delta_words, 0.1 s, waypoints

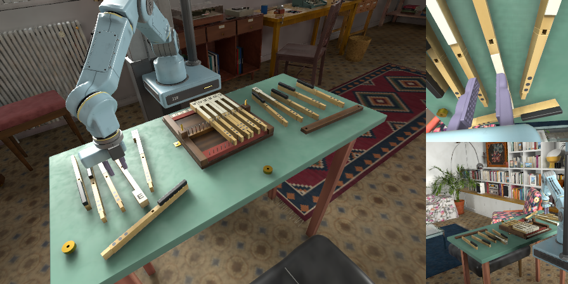R -288 422 438, 0 100 1, 80 -1 60, 26. Base. Camera 479, -5 63 78, 100 8 0

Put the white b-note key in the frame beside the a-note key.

R left 11 down 3 near 7 tipaway 0 B500500500
